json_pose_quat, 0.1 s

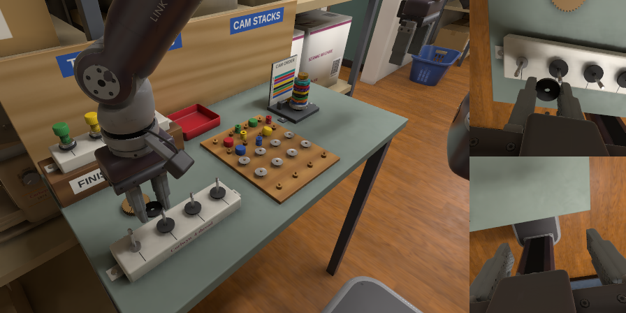R 331 -159 212, 0 0 -100, 0 -100 0, 94. L 406 520 106, 0 -1 -100, -2 -100 1, 29. Base. Camera 87 637 454, 58 -53 -62, -67 -74 1
{"right": {"position": [0.331, -0.159, 0.212], "rotation": [0.000, 1.000, 0.000, 0.000], "gripper": 0.094}, "left": {"position": [0.406, 0.520, 0.106], "rotation": [0.007, 1.000, -0.009, -0.002], "gripper": 0.029}, "base": [0.000, 0.000, 0.000]}

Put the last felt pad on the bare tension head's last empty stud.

{"left": {"position": [0.411, 0.553, 0.102], "rotation": [0.002, 1.000, -0.009, -0.001], "gripper": 0.024}}
